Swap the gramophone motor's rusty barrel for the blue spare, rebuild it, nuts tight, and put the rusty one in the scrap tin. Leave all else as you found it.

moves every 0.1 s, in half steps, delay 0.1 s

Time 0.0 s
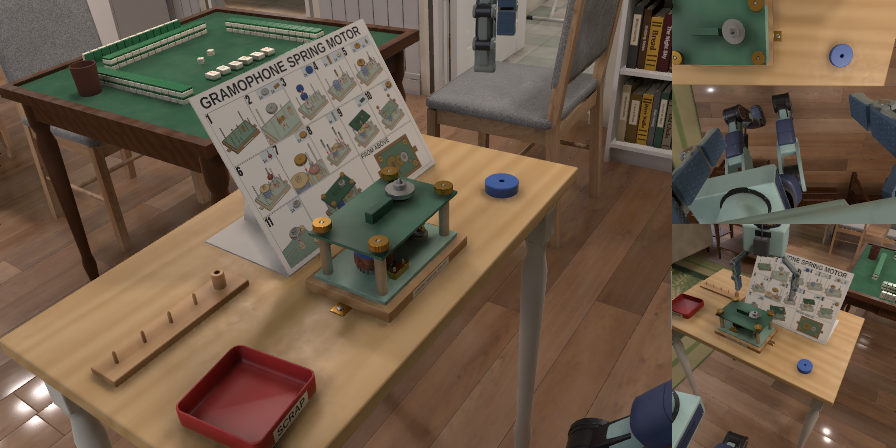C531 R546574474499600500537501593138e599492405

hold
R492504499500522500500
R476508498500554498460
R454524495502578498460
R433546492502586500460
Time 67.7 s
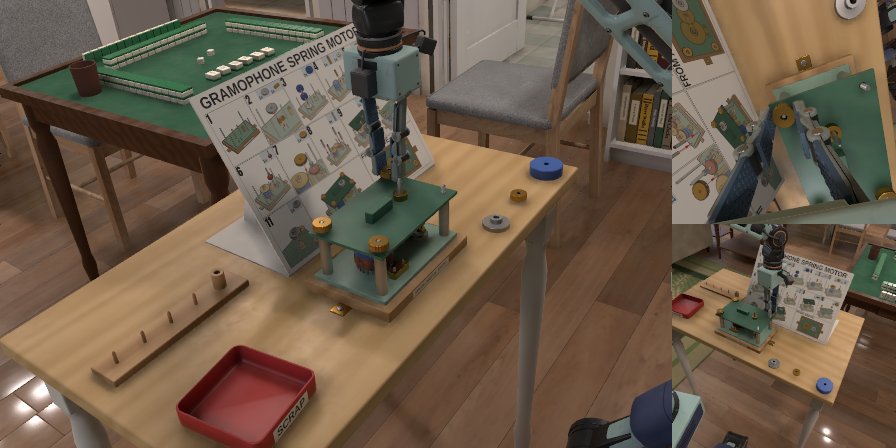C531 R508618486500600501581500442025e543515412

R500502502498382498500
R500504502498380498500
R500504502498380498500
R500504502498380498500
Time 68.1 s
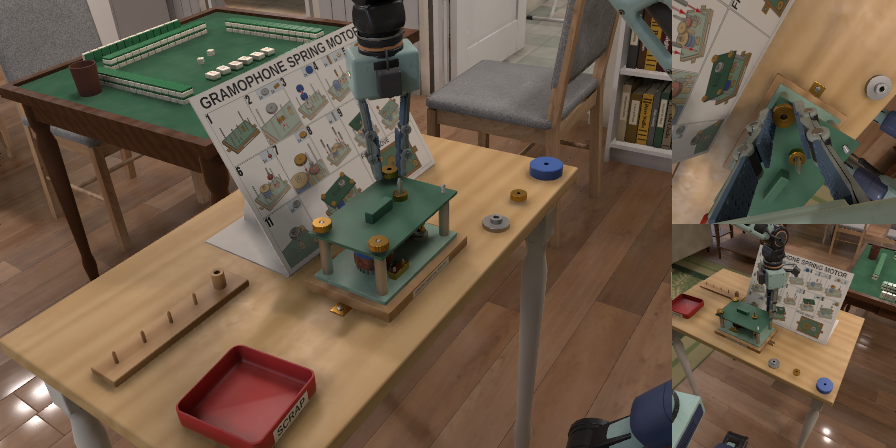C531 R508618486500600501596500528025e549511417

R498504500498380498500e517494521
R498504500498380498500
R498504500498380498500
R498504500498380500500
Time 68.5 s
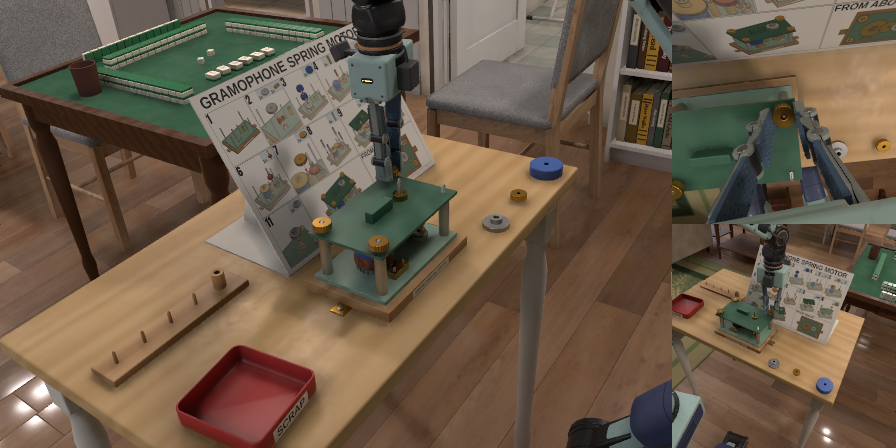C531 R508618486500600500538500593025e554509422

R498504500498380500500
R498506500498382500500
R498506500498380498500e513498519
R498506500498380498500
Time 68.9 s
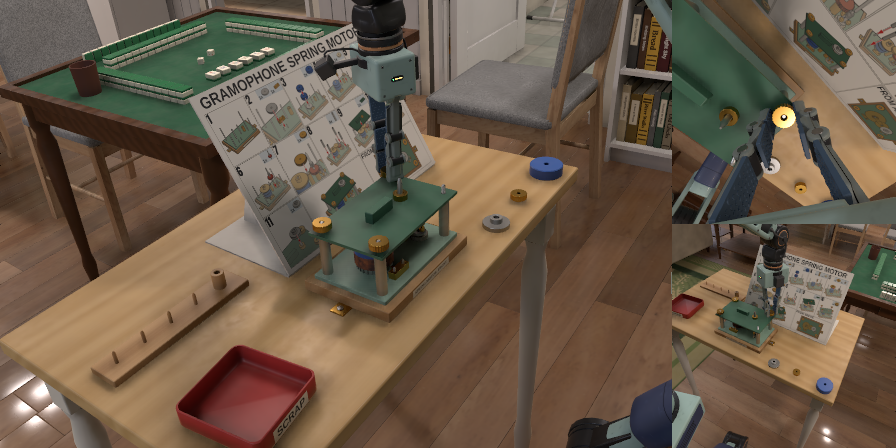C531 R509618486500600501451499587025e559508427

R498506500498380498500
R498506500498380500500
R498506498496380500500
R498506498496382498500
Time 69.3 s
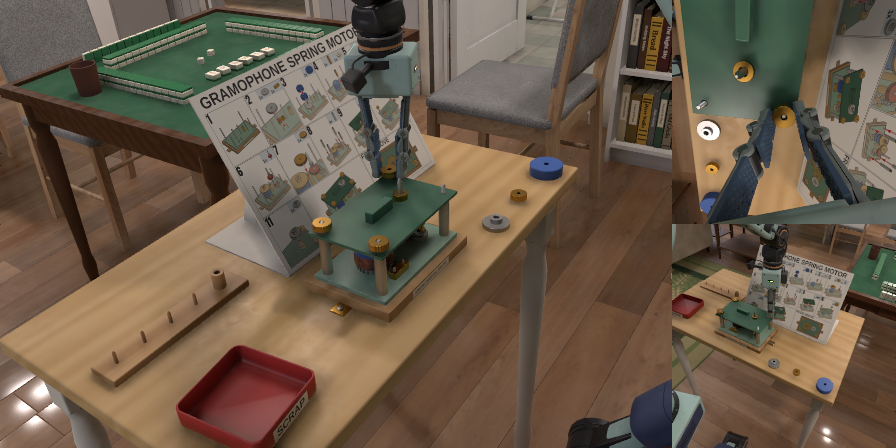C531 R509618486500600501401500515025e563507431

R498506498498390498512e511504515
R498506498498428500500
R498506498500480500500
R502500502500546500500
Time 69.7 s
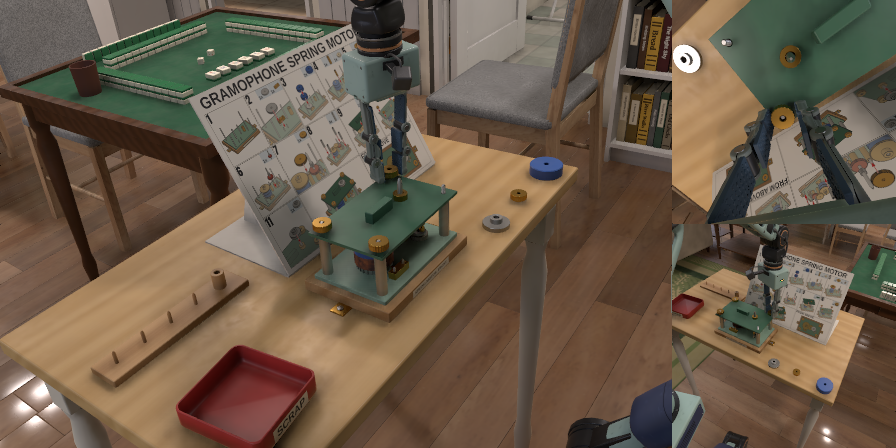C531 R508618486500600500417500444034e566507434

R502500500500596500500
R500500500500616500500
R500500500502620500500
R500500500502620500500
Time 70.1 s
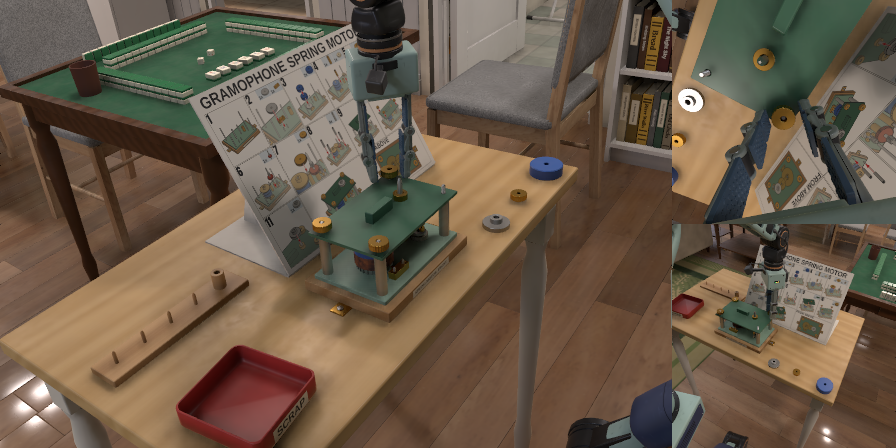C531 R508618486500600500400500497037e563508432

R500500500502620500500
R500500500502618502500e476502478
R500500500502620502500
R500500500500622500500
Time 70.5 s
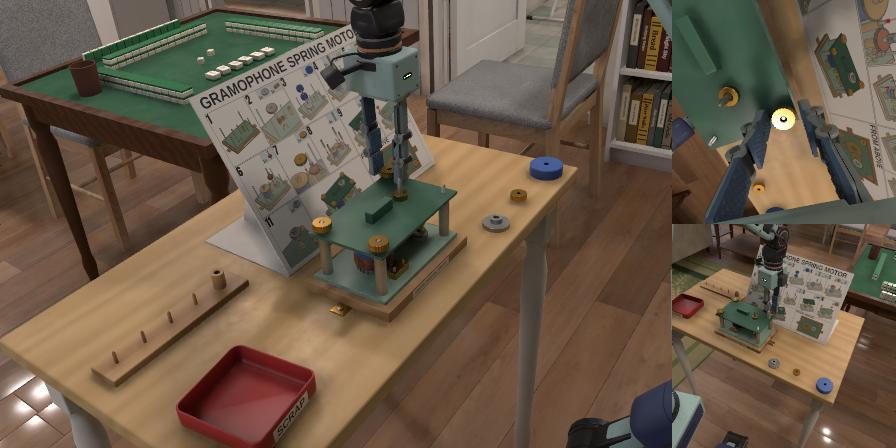C531 R508618486500600500435500576037e559508427

R502500500500620500500
R500500500502620500500
R500500500502620500500
R500500500502618502500e474510476
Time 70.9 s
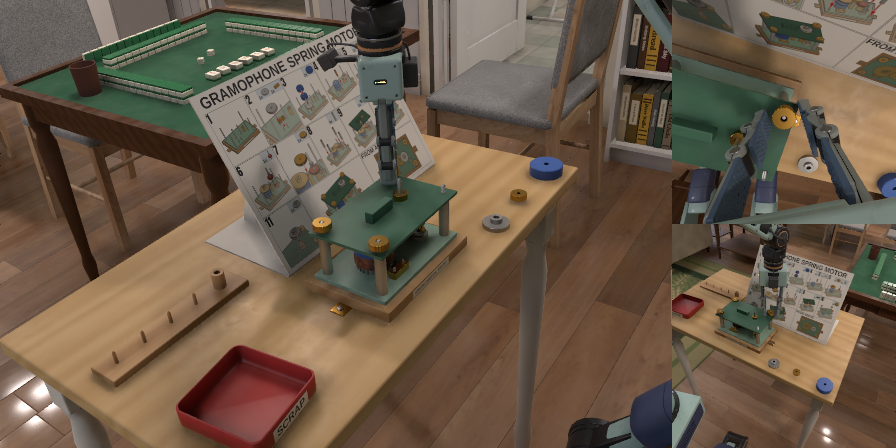C531 R508618486500600500521500598037e555509423

R500500500502618502500
R500498500500620502500
R500500502500620500500
R502500500502620500500
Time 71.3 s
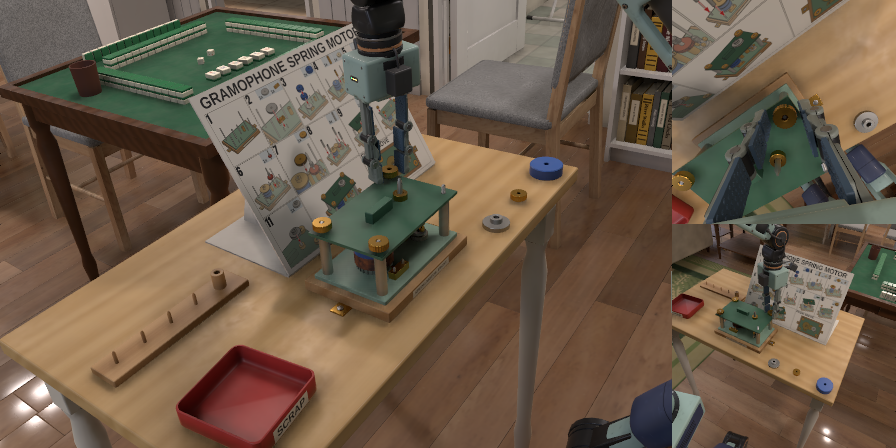C531 R508618486500600500589500545037e550511418

R500500500502620500500
R500498500502618502500e470518474
R500500500502618502500
R500500498502620502500
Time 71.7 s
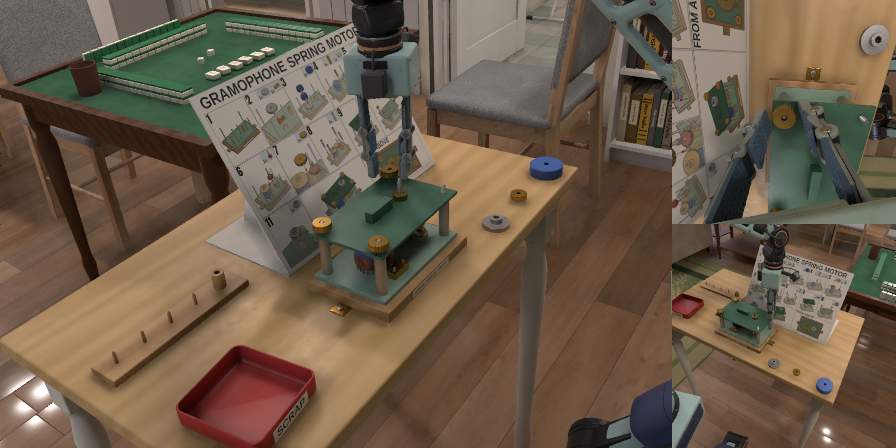C531 R508618486500600500591500458037e544514413

R502500500500620502500
R500500502500618502500
R498500500500612500481e468530478
R498500500502572500500
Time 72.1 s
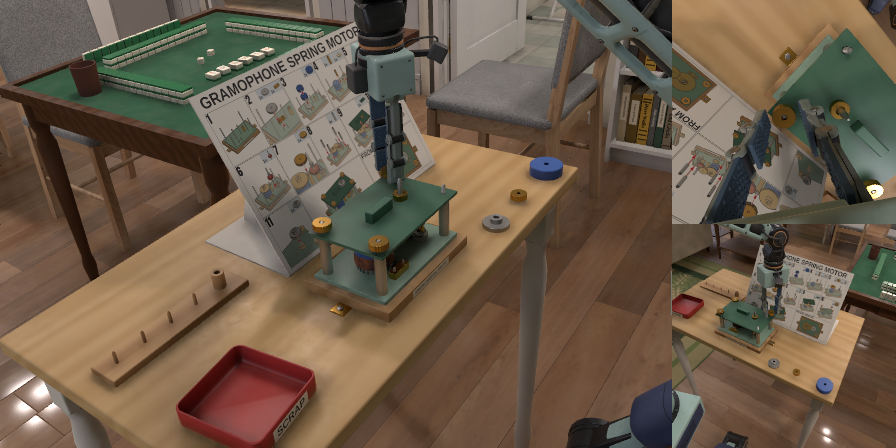C531 R508618486500600500524500403037e538519408

R500500500502520500500
R502500500500454500500
R502500502498404498500
R502502502498384498500
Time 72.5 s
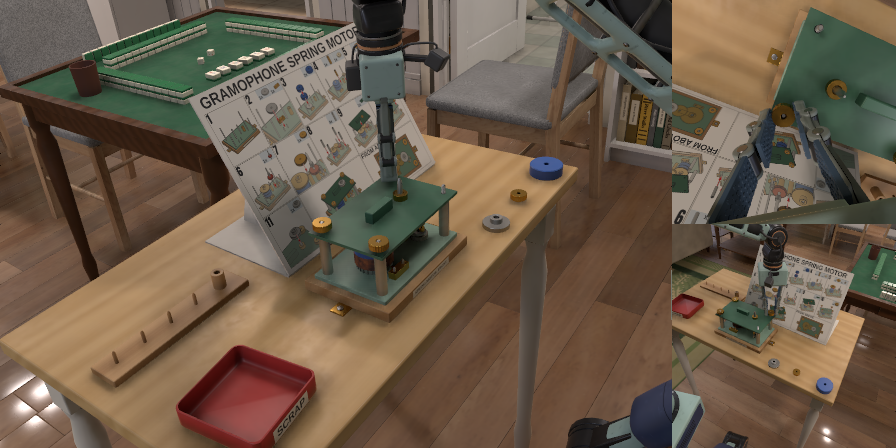C531 R508618486500600500507501400025e536520407

R502502502498380498492e528478522
R502502502498378498500
R502502502498380498500
R500502502498382498500
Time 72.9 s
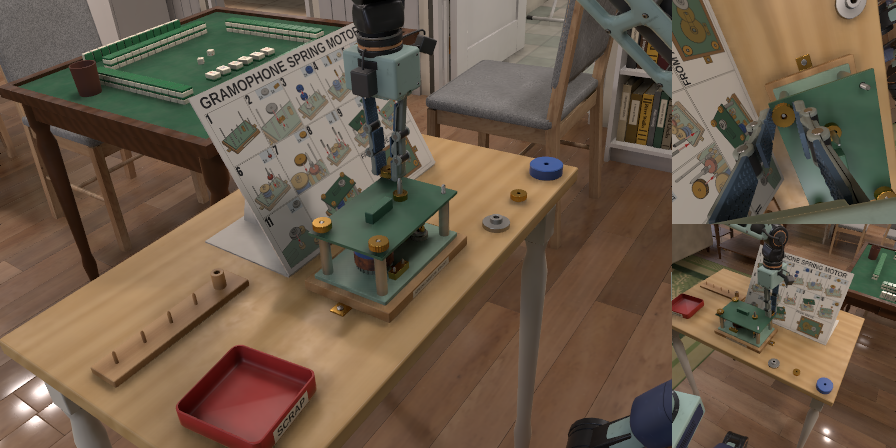C531 R508618486500600500582500443025e543515412

R500502502498380498500
R500502502498380498500e522488523
R500504502498380498500
R498504502500378498500
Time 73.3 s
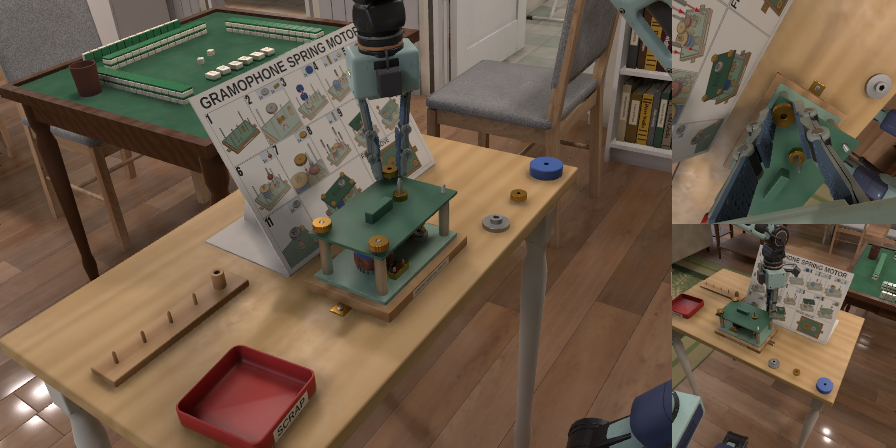C531 R508618486500600500596500527025e549511417

R498504502500380498500
R498504502498380498500
R498504502498380498500
R498504500498378500500e517496517
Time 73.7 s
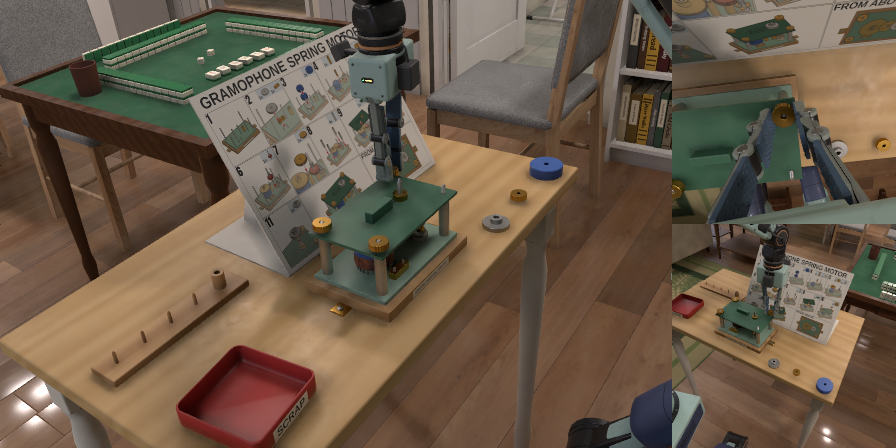C531 R509618486500600500538500592025e554509422

R498504500498382500500
R496504500498380500500
R498504500498380500500
R498504498498378500500
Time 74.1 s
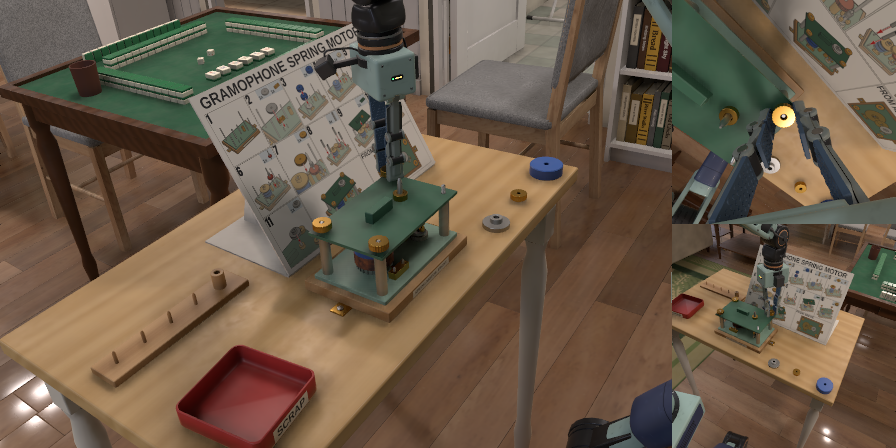C531 R509618486500600500452500587025e558508426

R498504498498380498500
R498502498498380498500
R498502498498380500500
R498500498498380500500e517498515
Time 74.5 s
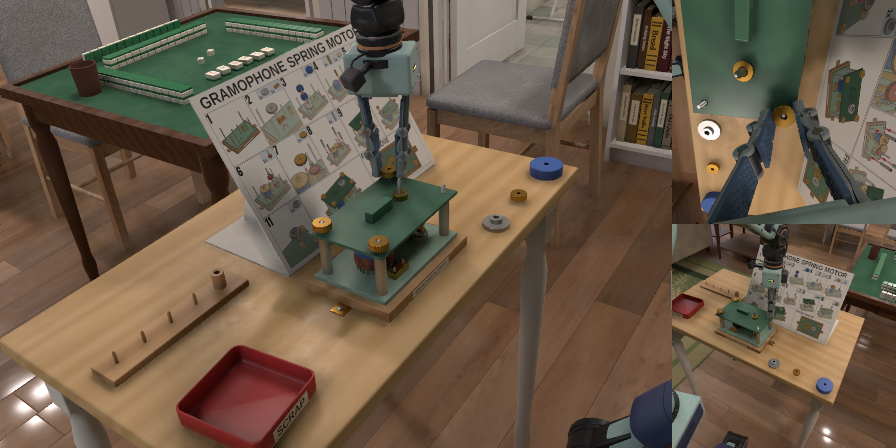C531 R508618486501600500401501516025e563507431

R498500498498388500500
R498500498498430500500
R500500498
R500500498500496500500
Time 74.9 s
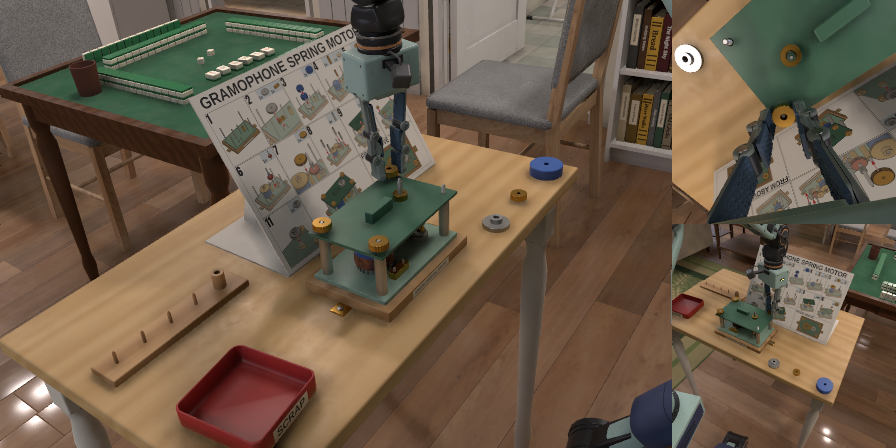C531 R508617486500600500417500445025e566507434

hold
R500498498500508500500
R500488498500544500500
R500478500500582500500
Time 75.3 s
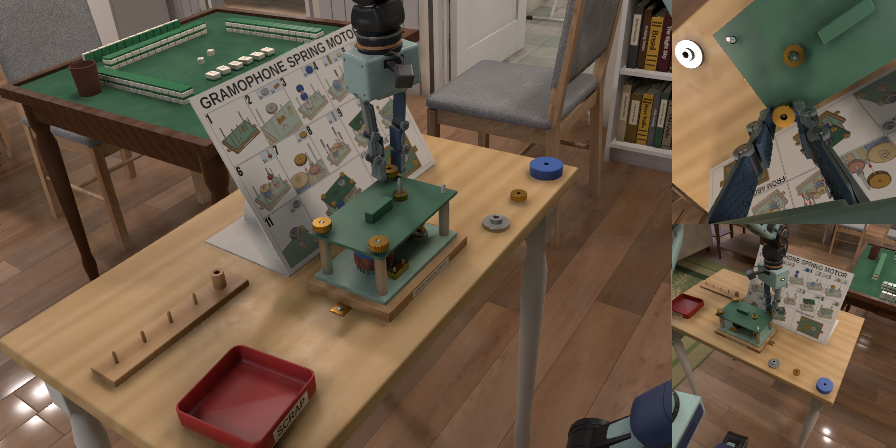C531 R508617486500600501417500445025e566507434

R507478508500602502500
R515488519500604500500
R528500536500604500500
R540510551502604500500
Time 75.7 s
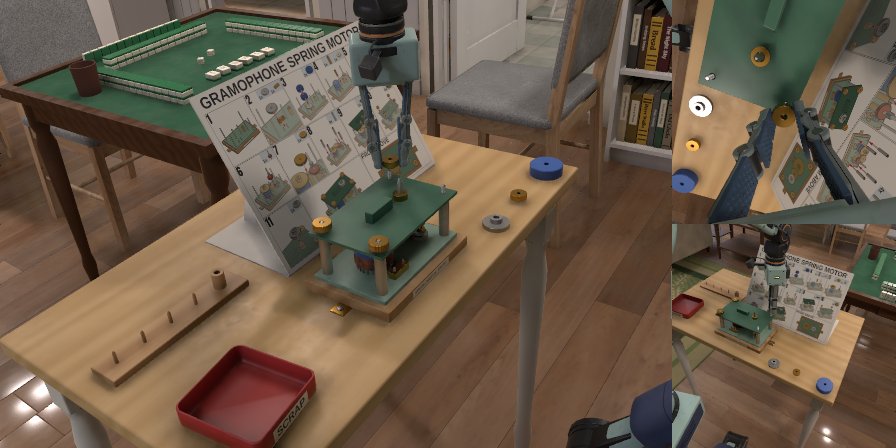C531 R510614488500600500400500510025e565506431

R546516559502604500500
R548518563502604500500e481516515
R550522565502606500500e479520519
R550522563502604500500e482522523
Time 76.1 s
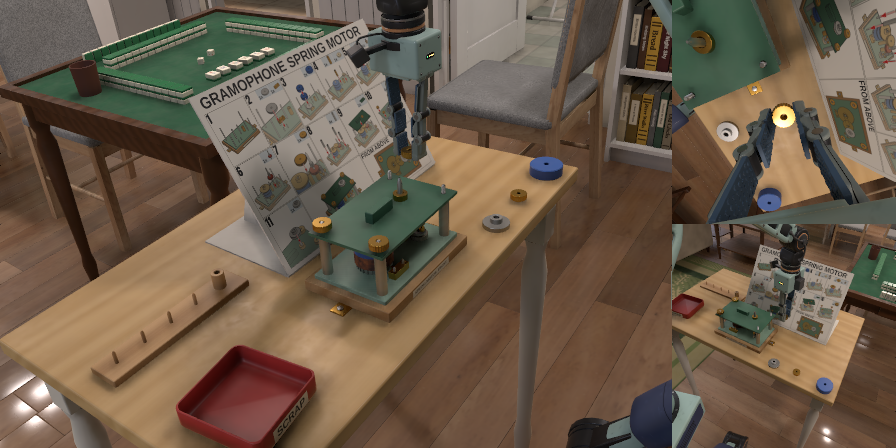C531 R519617500500600500436500577025e562509434

R550524563502602500500e484526527
R550526563502604500500e482530529
R548526563502602500500e482532531
R548526561504604500500e482534533
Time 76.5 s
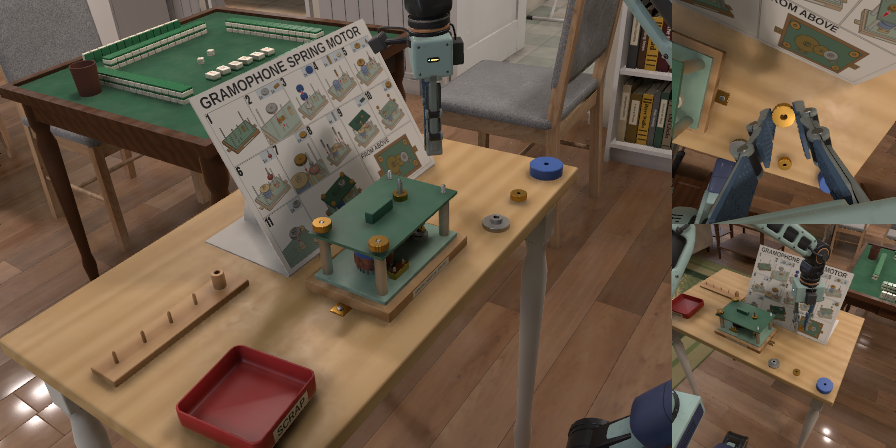C531 R530622514500600500510500600025e558515440

R548528563504604500500e482540535
R548528561502604500500e485544539
R548530561502604502500e487546541
R548532561504602502500
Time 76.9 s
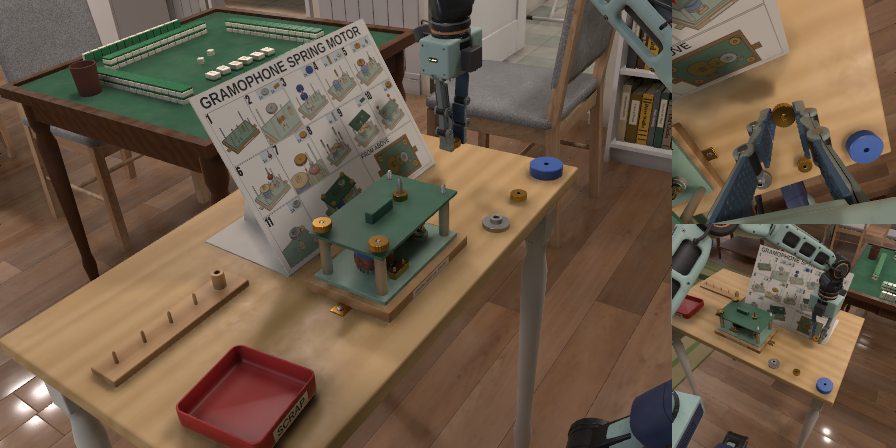C531 R540628527500600499577500564025e555524448

R546534559504602500500
R544538557502604500500
R535540548502602500500
R528538534504598500500
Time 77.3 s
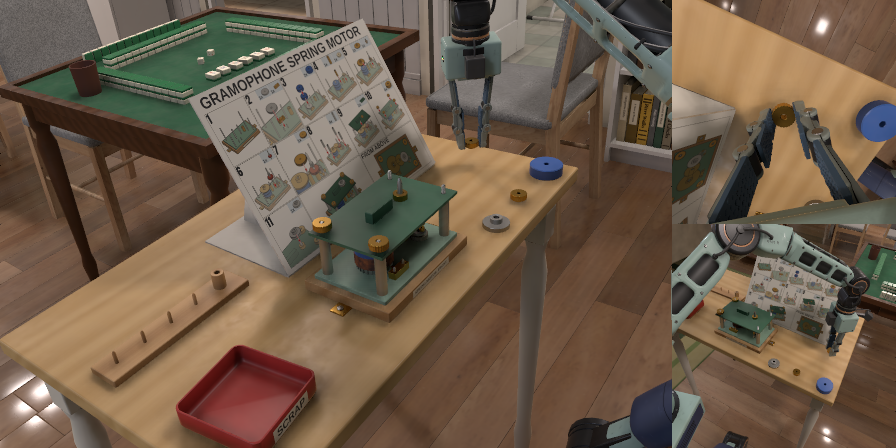C531 R550636540500600500600500491025e553536458

R515532519504572500500
R507524508502540502500
R502516502502516500500
R500510500500504500500
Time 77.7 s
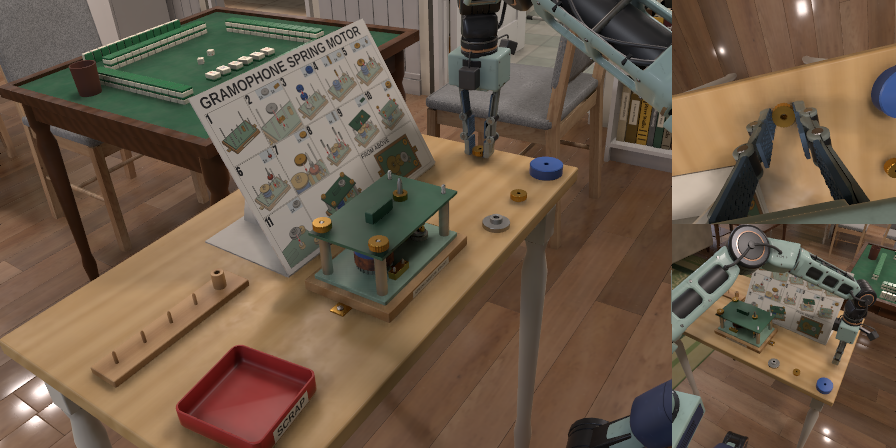C531 R554643545500600500581500441025e552543463

hold
R498504498500500500500
hold
hold
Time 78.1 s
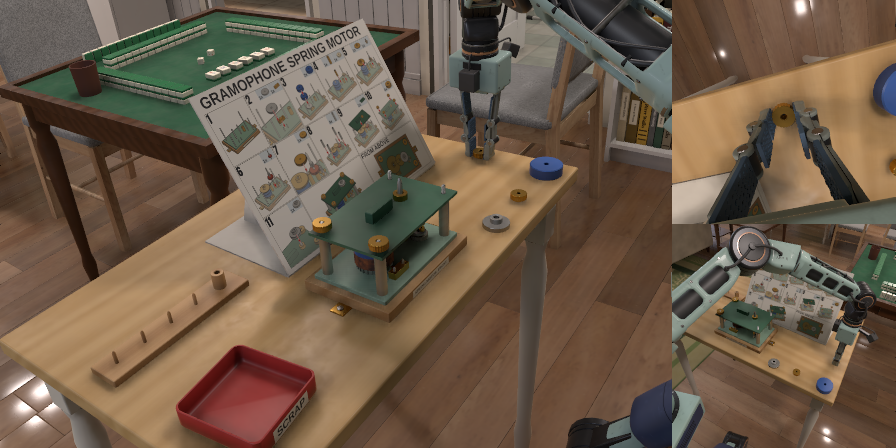C531 R554644545500600500579500439025e552544463

R500500500500500500500
hold
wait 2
R500500500500500500517
hold
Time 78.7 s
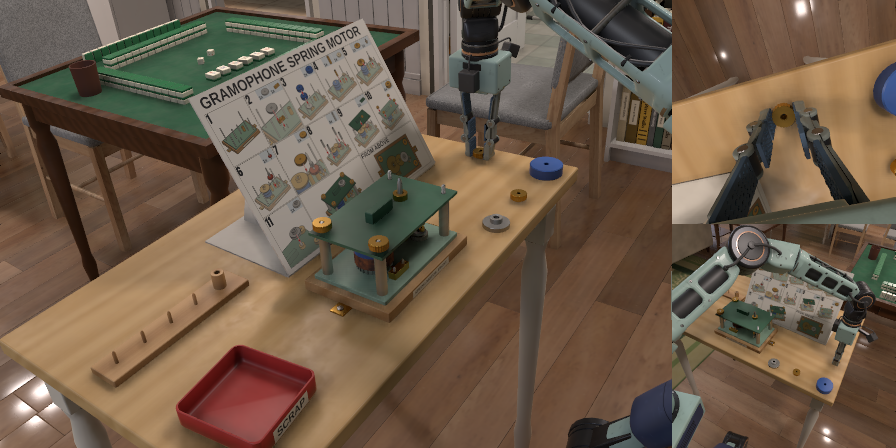C531 R554644545500600501579500439025e552543462

hold
hold
hold
hold
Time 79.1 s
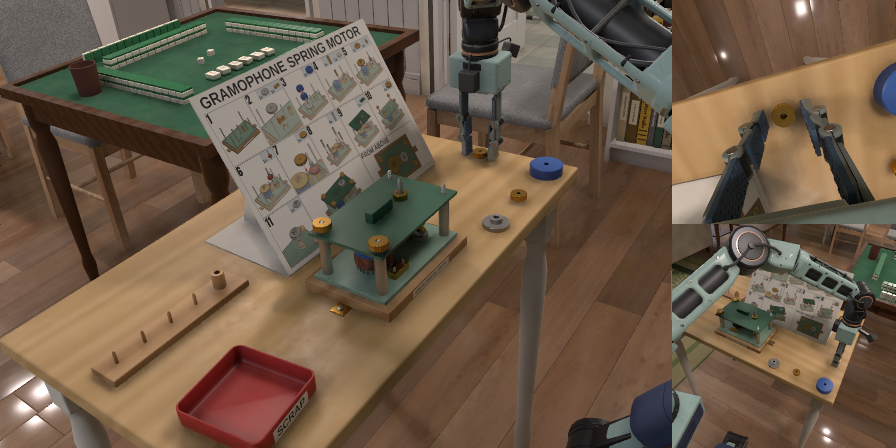C531 R554644545500600501579500439042e552543462

R498482500498500500500
R496464496
R487450483500510500500
R474446466500520500500
